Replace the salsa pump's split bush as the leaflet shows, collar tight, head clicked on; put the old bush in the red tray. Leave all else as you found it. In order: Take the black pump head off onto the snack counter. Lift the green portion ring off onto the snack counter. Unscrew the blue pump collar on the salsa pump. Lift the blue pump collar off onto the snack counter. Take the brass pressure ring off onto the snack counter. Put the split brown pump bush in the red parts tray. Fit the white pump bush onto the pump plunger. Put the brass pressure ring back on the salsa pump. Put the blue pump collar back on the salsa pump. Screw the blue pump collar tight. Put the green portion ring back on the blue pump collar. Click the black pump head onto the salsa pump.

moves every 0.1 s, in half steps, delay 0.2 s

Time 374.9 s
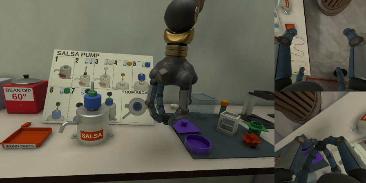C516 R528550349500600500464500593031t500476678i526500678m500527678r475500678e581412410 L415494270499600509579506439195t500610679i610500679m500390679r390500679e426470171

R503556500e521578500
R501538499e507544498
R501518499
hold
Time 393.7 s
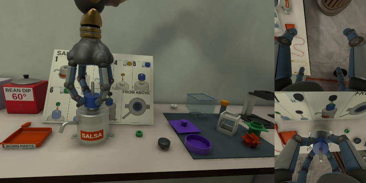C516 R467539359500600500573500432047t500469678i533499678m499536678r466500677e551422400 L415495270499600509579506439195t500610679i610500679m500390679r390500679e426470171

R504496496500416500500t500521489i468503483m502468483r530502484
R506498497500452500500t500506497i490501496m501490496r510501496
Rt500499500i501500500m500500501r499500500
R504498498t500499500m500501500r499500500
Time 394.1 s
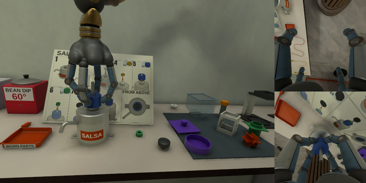C516 R466539359500600500600500496047t500469678i533499678m499536678r466500678e550421399 L415494270499600508579506439195t500610679i610500679m500390679r390500679e426470171

R504498498500506500500t500499500i501500500m500502500r498500500
R504498498500514500500t500499499i501501499m500502499
R504498498500530500500t500494500i506501500m500505500r495500500e497500497
R503500500500558500500t500493500i506502499
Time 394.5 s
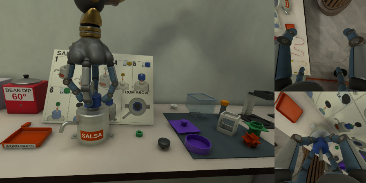C516 R467539359500600500600500508052t500466678i536498679m499538679r464499678e551422399 L415494270499600509579506439195t500610679i610500679m500390679r390500679e426470171

R503498500501582501500m500502501e500504500
R504498501501594501500i502501500m501500500e500502500
R504498501500596500500r499501501e500502500
R503498500499594501500
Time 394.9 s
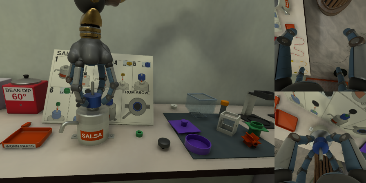C516 R467539359500600500597500476062t500460678i541500678m499542679r460499678e551422400 L415495270499600509579506439195t500610679i610500679m500390679r390500679e426470171

R503498500500594500500e499504499
R503500500500594500500t500500501
R503498500500594500500e496506499
R504498498500594500500
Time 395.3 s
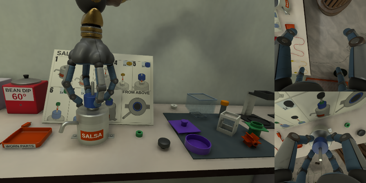C516 R467539359500600500557500418063t500458678i542500679m500542679r458500679e552422400 L415494270499600509579506439195t500610679i610500679m500390679r390500679e426470171

R503498500500596500500e494504497
R503500500500596500500
R504498498500594500500e500506500
R504498498500594500500e500502500
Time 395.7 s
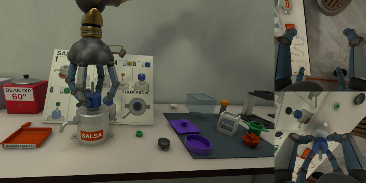C516 R467539359500600500488500401063t500458679i542500679m500542679r458500679e552423400 L415495270499600509579506439195t500610679i610500679m500390679r390500679e426470171

R503498500500594500500
R504500498500594500500e500506500
R504500498500594500500
R501498499500594500500e500504500
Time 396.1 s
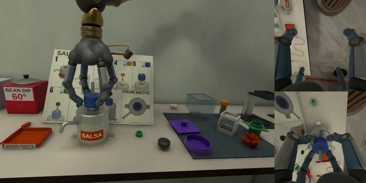C516 R467539359500600500425500434063t500458679i542500679m500542679r458500679e552424400 L415494270499600509579506439195t500610679i610500679m500390679r390500679e426470171

R501498499500594500500
R501498499500594500500e500504500
R503498497500596500500
R503498497500596500500e499508499
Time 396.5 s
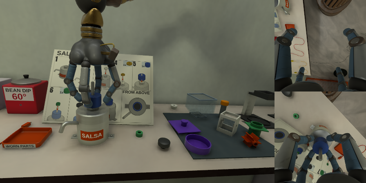C516 R467539359500600500400500509063t500458679i542500679m500542679r458500679e553425400 L415494270499600509579506439195t500610679i610500679m500390679r390500679e425470171

R504498498500594500500
R503498500500594500500e500510500
R503500500500594500500e500504500
R501498499501594501500
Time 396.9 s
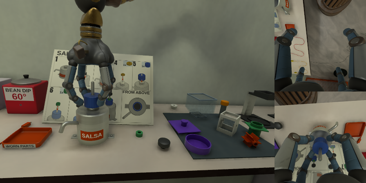C516 R467539358500600500432500573063t500458679i542500679m500542679r458500679e553426401 L415494270499600509579506439195t500610679i610500679m500390679r390500679e426470171

R501498499501594501500e499510499
R501500499500594500500
R501498499499594501500t500506500i495500500m500495500r506500500e504512501
R503498500500594500500e513538504
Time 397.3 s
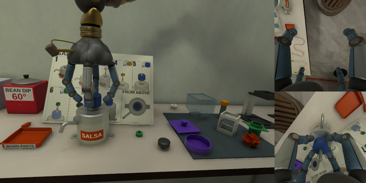C516 R467539358500600500497500600063t500458679i542500679m500542679r458500679e553427401 L415494270499600509579506439195t500610679i610500679m500390679r390500679e425470171

R503498500500582500500t500506500i495500500m500495500r506500500
R503500500500546500500t500506500i495500500m500495500r506500500
R501498499501514501500t500506500i495500500m499500500r506500500
Rt500501499i495500500r501500499
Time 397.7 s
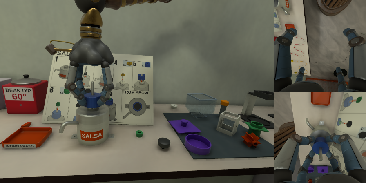C516 R467539359500600499561500579053t500464679i538500679m501537679r464500679e556434401 L415495270499600509579506439195t500610679i610500679m500390679r390500679e426471171

Rt500510496i488499495m499486495r514499494
R503500500500488500500t500521489i472499485m499468485r531499484
R504498498500452500500t500531482i459499473m499456473r544499472
R504498498500420500500t500532481i458499473m500456472r545500471e494494497
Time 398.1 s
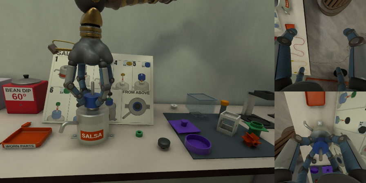C516 R467539358500600500566500575050t500466679i535501679m501537679r465501679e556434401 L415494270499600509579506439195t500610679i610500679m500390679r390500679e426470171

R504496498500408500500
R504496498500406500500t500531482e496490499
R504496498500406500500e491486498
R503496500500406500500
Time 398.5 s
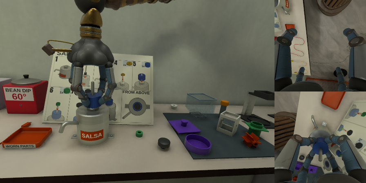C516 R467539358500600500521500598047t500468678i533501678m500535678r466500679e555433401 L415494270499600509579506439195t500610679i610500679m500390679r390500679e426470171

R503496500499406501500e496488499
R503496500499406501500
R503496500500406500500e494490497
R503496500500406500500
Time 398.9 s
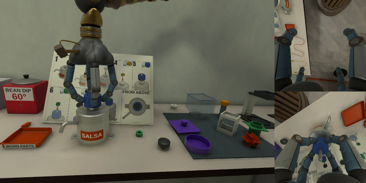C516 R467539358500600500451500587047t500468679i533501678m500535678r466500679e555430401 L415494270499600509579506439195t500610679i610500679m500390679r390500679e425470172

R503496500500406500500m501456473r544502472e494494497
R503496500499406501500e494492497
R503496500499406501500
R503496500500406500500e494492497
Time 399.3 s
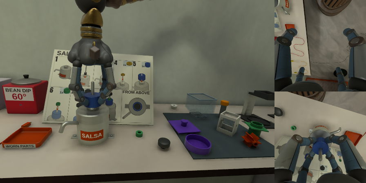C516 R467539359500600500406500534047t500468679i533501678m500535678r466500679e554429401 L415495270499600509579506439195t500610679i610500679m500390679r390500679e426470171

R503496500500406500500
R501496499500406500500e494492497
R501496499500406500500
R501496499500406500500e493494496
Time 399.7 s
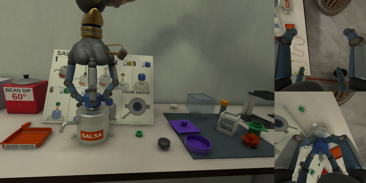C516 R467539359500600500404500472047t500468679i533501678m500535678r467501679e554427401 L415495270499600509579506439195t500610679i610500679m500390679r390500679e426470171

R501496499500406500500
R501496499500406500500e493498496
R501496499500406500500
R501496499500406500500e494492497
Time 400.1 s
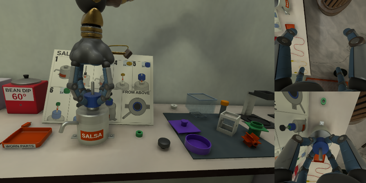C516 R467539359500600500455500411047t500468679i534501678m501535678r467501679e553425401 L415494270499600508579506439195t500610679i610500679m500390679r390500679e426470171

R503496497500406500500
R503496497500406500500e493498496
R503496497500406500500
R503496497500406500500e493498496
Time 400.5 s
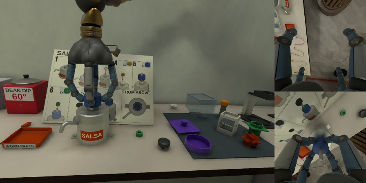C516 R467539359500600500525500403047t500468679i534501678m501535678r467501679e552424400 L415495270499600509579506439195t500610679i610500679m500390679r390500679e425471171

R503496497500406500500
R503496497500406500500e494496497
R503496497500406500500
R503496497500406500500e496498499
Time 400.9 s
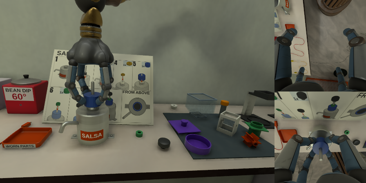C516 R467539359500600500582500443047t500468679i534501678m501535678r467501679e552423400 L415494270499600509579506439195t500610679i610500679m500390679r390500679e426470171

R504496498500426500500t500518492i475499488m500474488r526501487
R504496498500466500500t500502499i497500499m500497499r503500499
Rt500499500i501500500m500501500r499500500
Rt500499500i501500500m500501500r499500500
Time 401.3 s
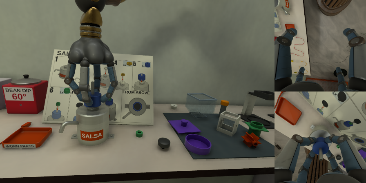C516 R467539359500600500600500501047t500468679i534501678m501535678r467501679e552423400 L415495270499600509579506439195t500610679i610500679m500390679r390500679e426470171

R503498500500506500500t500499499i501500499m500501499r499500499
R503498500500516500500t500498499i501500499m500502499r498500499
R503498500500538500500t500493499i506500499m499506499r494500499e497500500
R503498500500568500500t500493500i507500500m499506500r494500500
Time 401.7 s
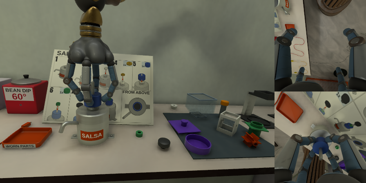C516 R467538359500600500600500508052t500465679i537500679m501537679r464500679e552423400 L415494270499600509579506439195t500610679i610500679m500390679r390500679e426470171

R503498500500588500500t500496501i504500501m499503501e496502499
R503498500500594500500i501500501m500500501r499500501
R503498500501594501500e500502500
R503500500500594500500i499500500m500499500
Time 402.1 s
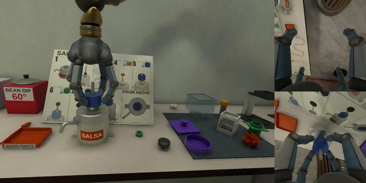C516 R467538359500600499592500462065t500458679i543500678m500543678r459500679e552423400 L415495270499600509579506439195t500610679i610500679m500390679r390500679e426470171

R503498500500594500500e500506500
R504498501500594500500
R503498500500594500500e494504497
R504500498500596500500
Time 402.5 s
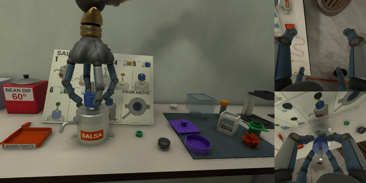C516 R467538359500600499552499415063t500459679i542500679m500542679r459500679e553424400 L415494270499600509579506439195t500610679i610500679m500390679r390500679e426470171

R504498498500594500500e500504500
R504498498500594500500
R503498500500594500500e499506499
R504498498500594500500
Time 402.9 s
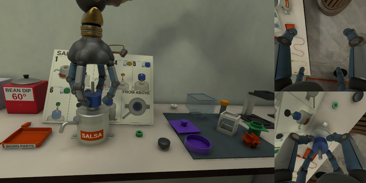C516 R467538359500600500482500402063t500459679i542500679m500542679r459500679e553424401 L415495270499600509579506439195t500610679i610500679m500390679r390500679e425471172

R504498498500594500500e500504500
R504500498500596500500
R501498499500596500500e500506500
R501498499500594500500
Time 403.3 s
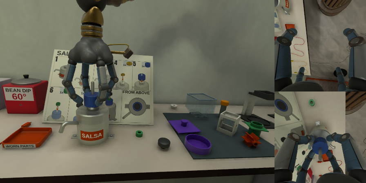C516 R467538359500600500416500445063t500459679i542500679m500542679r459500679e554426401 L415495270499600509579506439195t500610679i610500679m500390679r390500679e426470171

R503498497500594500500e499510499
R504498498500594500500
R503498500500594500500e499510499
R501500499500594500500e499510499
